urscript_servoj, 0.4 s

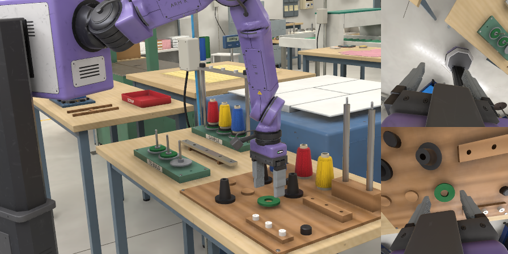R joints 141 61 -26 107 -66 -24 40, 302 -515 50, 0 0 -100, -42 -91 0, 74. L joints 170 87 25 131 -34 -124 86, 360 330 363, 0 0 -100, 0 -100 0, 94. Torso joints 838. Base. Camera -784 -1088 534, 77 58 -25, 59 -81 -6
servoj([2.4587, 1.0713, -0.4482, 1.8623, -1.1553, -0.4222, 0.6920]) # right
rq_move(54) # right
servoj([2.9745, 1.5131, 0.4419, 2.2918, -0.5942, -2.1574, 1.5079]) # left
rq_move(0) # left
set_torso([0.838])
set_base([0.000, 0.000, 0.0000])

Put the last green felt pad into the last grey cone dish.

servoj([2.3832, 1.0930, -0.3926, 1.8316, -1.1880, -0.4086, 0.7113]) # right
servoj([2.9736, 1.5098, 0.4423, 2.2917, -0.5944, -2.1542, 1.5067]) # left
set_base([0.000, 0.000, -0.0001])
